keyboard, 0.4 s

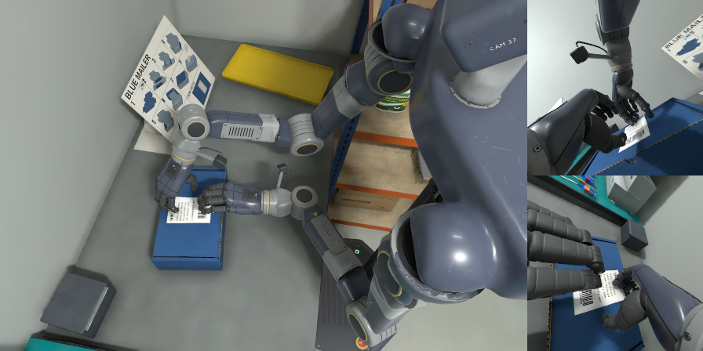R -205 863 458, 5 100 7, -63 8 -77, 60, tips 15 10 124, 21 84 125, 4 86 125, -13 85 121, -28 87 110. L -128 830 428, -81 58 0, 58 81 0, 39, tips 15 -20 124, 21 -73 125, 4 -74 125, -12 -74 122, -28 -76 109. Base. Camera 1760, 1 85 52, 100 -1 0

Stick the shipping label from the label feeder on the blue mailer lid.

R> x1 middle 0 -1 0 L> a1 f2 s64 e1 l11
